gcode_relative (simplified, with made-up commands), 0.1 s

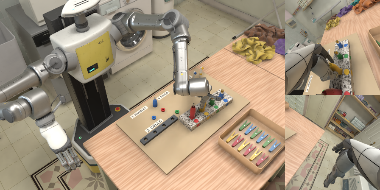R 553 -454 249, 0 0 -100, 98 -17 0, 104, tips 9 -10 133, 25 112 135, 7 113 135, -11 113 131. L 710 191 105, 0 -1 -100, 36 -93 0, 20, tips 14 -25 135, 17 -76 136, 7 -47 80, -11 -43 71. Base. Camera 1128 -572 1076, -51 45 -73, 70 71 -6

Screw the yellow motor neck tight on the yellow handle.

T1 G91 G1 X0.0 Y-0.4 Z-0.1
T2 G91 G1 X0.2 Y-0.7 Z-0.1 A-0.3 B-0.2 C9.0 S19.4
